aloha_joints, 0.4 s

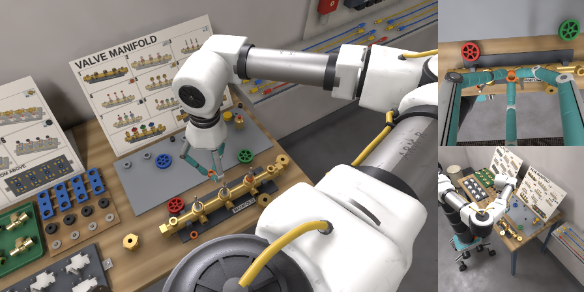R joints 75 75 -88 119 -100 81 -19, 377 -302 135, 1 0 -100, -45 -90 0, 13, tips 0 -12 199, 12 7 199, -11 7 199. Torso joints 511. Base. Camera 10 -193 769, 55 -20 -81, -38 -92 -3
[1.312, 1.306, -1.530, 2.075, -1.744, 1.422, -0.328, 0.08, 0.000, -0.012, 0.199, 0.012, 0.007, 0.199, -0.011, 0.007, 0.199, 0.511, 0.000, 0.000, 0.000]

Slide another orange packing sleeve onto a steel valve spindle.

[1.311, 1.241, -1.512, 2.217, -1.752, 1.474, -0.147, 0.00, 0.000, -0.003, 0.195, -0.001, 0.000, 0.194, 0.002, -0.001, 0.193, 0.511, 0.000, 0.000, 0.000]
